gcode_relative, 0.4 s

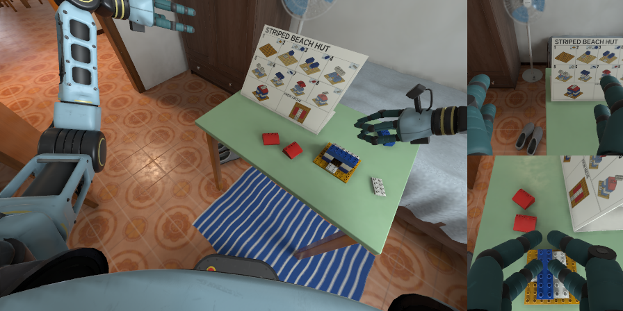R 515 -317 904, 45 59 -67, 79 -61 0, 4, tips 19 -10 131, 19 10 131, -19 11 131, -19 -11 131. L 701 243 1095, 76 -55 -34, -58 -81 0, 112, tips 19 66 131, 19 -66 131, -19 -66 131, -19 66 131. Base. Camera 126 9 1261, 58 7 -82, 12 -99 0

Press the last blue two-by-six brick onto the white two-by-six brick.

T1 G91 G1 X-0.1 Y0.7 Z0.2 A0.0 B0.0 C0.0 S4.7
T2 G91 G1 X0.2 Y0.5 Z-0.3
M100 (base) 11.9 -9.1 -5.3
